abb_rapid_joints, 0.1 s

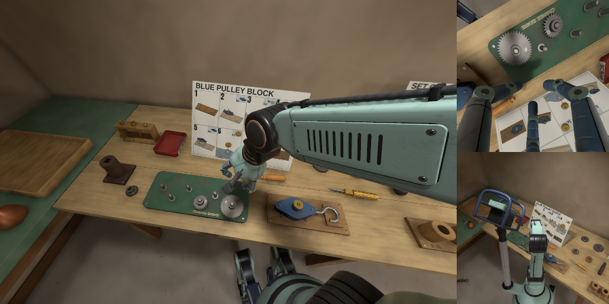R joints -20 -19 132 -1 41 6, 306 117 130, 22 14 -97, 95 21 24, 40, tips 0 -28 146, 24 14 147, -25 14 147. Torso joints 114. Base. Camera 66 196 557, 62 -12 -78, -19 -98 0
MoveAbsJ [-19.7,-19.1,131.6,-1.1,41.3,6.2], vmax, fine, tool0;
g_MoveTo 40.4;
Set_thumb [0.0,-28.0,146.4];
Set_index [24.2,14.2,146.7];
Set_middle [-24.7,14.4,146.9];
Set_torso [114.1];
Set_base [0.0,0.0,0.0];

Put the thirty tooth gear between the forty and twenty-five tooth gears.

MoveAbsJ [-11.8,-21.9,133.9,-1.8,39.2,-0.6], vmax, fine, tool0;
g_MoveTo 40.3;
Set_thumb [0.0,-27.9,146.4];
Set_index [24.0,14.8,146.2];
Set_middle [-24.9,13.8,147.0];
Set_base [0.0,0.2,0.0];
